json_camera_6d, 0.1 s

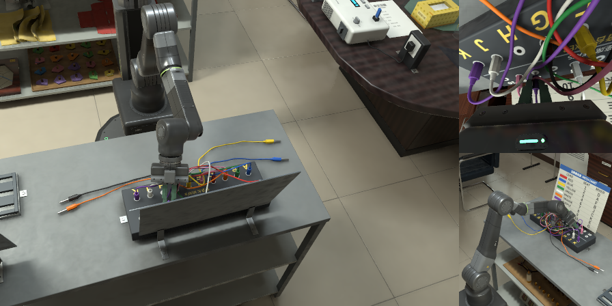R -185 153 1306, -6 97 23, 99 3 14, 13. Base. Camera 1232, 12 -60 -79
{"arm": {"position": [-0.185, 0.153, 1.306], "rotation": [-0.127, -0.239, 0.963, 0.990, 0.031, 0.138], "gripper": 0.013}, "base": [0.000, 0.000, 0.000]}

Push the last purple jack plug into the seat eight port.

{"arm": {"position": [-0.188, 0.165, 1.321], "rotation": [-0.125, -0.258, 0.958, 0.990, 0.033, 0.138], "gripper": 0.000}, "base": [0.000, 0.000, 0.000]}
